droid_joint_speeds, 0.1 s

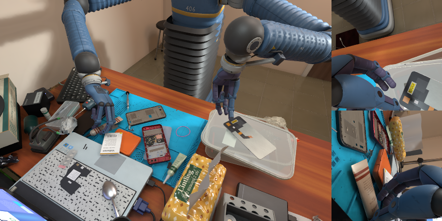R joints 95 27 -97 80 82 -22 -34, 959 27 26, 58 9 -81, 12 97 20, 39, tips 15 14 144, 24 68 142, 6 68 142, -9 32 71. L joints 83 54 -63 96 89 -106 -105, 768 412 121, 41 28 -87, 71 50 50, 45, tips 15 -15 145, 24 -72 142, 6 -79 142, -9 -32 70. Torso joints 226. Camera 1224 435 521, -64 -34 -69, -48 88 1

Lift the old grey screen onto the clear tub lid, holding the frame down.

[0.01, 0.00, 0.01, 0.00, 0.02, -0.01, -0.01, 0.68, 0.000, 0.000, 0.000, 0.000, 0.000, 0.000, 0.000, 0.000, 0.000, 0.000, 0.000, 0.000, 0.05, -0.07, 0.10, 0.12, 0.22, 0.12, 0.42, 0.68, 0.000, 0.000, 0.000, 0.000, 0.020, 0.001, 0.000, 0.032, 0.000, 0.000, 0.000, 0.000, 0.003]
